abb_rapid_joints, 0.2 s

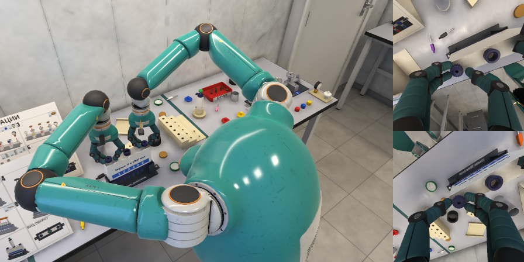R joints 114 44 -95 107 104 -71 40, 403 -35 169, 1 0 -100, 74 67 0, 23, tips 0 -21 146, 12 19 146, -12 19 146. L joints 90 48 -66 102 -90 95 -64, 450 94 172, 0 1 -100, -73 -68 0, 24, tips 0 21 145, 12 -20 147, -12 -20 147. Torso joints 473. Base. Camera -146 509 924, 38 -63 -67, -84 -55 4
T_ROB_R: MoveAbsJ [114.2,44.3,-94.5,107.4,104.4,-71.2,40.2], vmax, fine, tool0;
T_ROB_R: g_MoveTo 22.5;
T_ROB_R: Set_thumb [0.0,-21.0,145.6];
T_ROB_R: Set_index [11.5,18.7,146.0];
T_ROB_R: Set_middle [-11.5,18.6,146.0];
T_ROB_L: MoveAbsJ [90.2,47.8,-65.8,101.8,-89.7,94.6,-64.2], vmax, fine, tool0;
T_ROB_L: g_MoveTo 23.9;
T_ROB_L: Set_thumb [0.0,21.3,145.3];
T_ROB_L: Set_index [11.5,-19.6,147.0];
T_ROB_L: Set_middle [-11.5,-19.7,147.2];
Set_torso [473.5];
Set_base [0.0,0.0,0.0];

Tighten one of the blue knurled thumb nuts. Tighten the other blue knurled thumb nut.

T_ROB_R: MoveAbsJ [112.3,44.4,-92.4,107.2,103.4,-72.9,13.6], vmax, fine, tool0;
T_ROB_R: g_MoveTo 24.6;
T_ROB_R: Set_thumb [0.0,-21.1,145.5];
T_ROB_R: Set_index [11.5,20.6,146.0];
T_ROB_R: Set_middle [-11.5,19.7,145.9];
T_ROB_L: MoveAbsJ [90.0,47.5,-65.9,101.3,-89.8,94.6,-38.3], vmax, fine, tool0;
T_ROB_L: g_MoveTo 24.3;
T_ROB_L: Set_thumb [0.0,20.8,145.2];
T_ROB_L: Set_index [11.5,-20.5,147.0];
T_ROB_L: Set_middle [-11.5,-19.8,147.0];
Set_torso [474.4];
Set_base [0.0,0.1,0.0];
